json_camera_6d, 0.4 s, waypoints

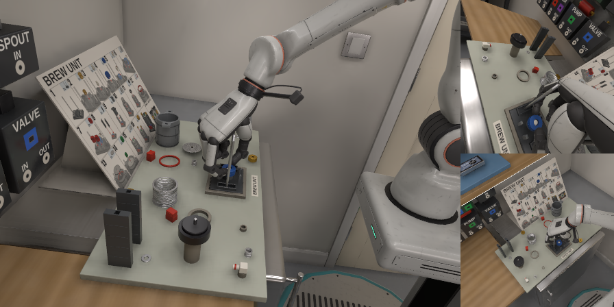R -8 41 801, 1 82 58, -85 31 -42, 10, tips 12 43 156, 37 85 157, 9 64 99, -14 59 88, -31 58 79. Base. Camera 1342, 12 -85 -51
{"arm": {"position": [-0.008, 0.041, 0.801], "rotation": [0.522, 0.488, -0.699, -0.853, 0.309, -0.422], "gripper": 0.010, "thumb": [0.012, 0.043, 0.156], "index": [0.037, 0.085, 0.157], "middle": [0.009, 0.064, 0.099], "ring": [-0.014, 0.059, 0.088], "little": [-0.031, 0.058, 0.079]}, "base": [0.000, 0.000, 0.000]}

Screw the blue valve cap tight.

{"arm": {"position": [-0.007, 0.041, 0.801], "rotation": [0.527, 0.485, -0.697, -0.850, 0.309, -0.428], "gripper": 0.000, "thumb": [0.025, 0.047, 0.153], "index": [0.026, 0.081, 0.155], "middle": [0.009, 0.064, 0.098], "ring": [-0.014, 0.059, 0.087], "little": [-0.031, 0.058, 0.079]}, "base": [0.000, 0.000, 0.000]}
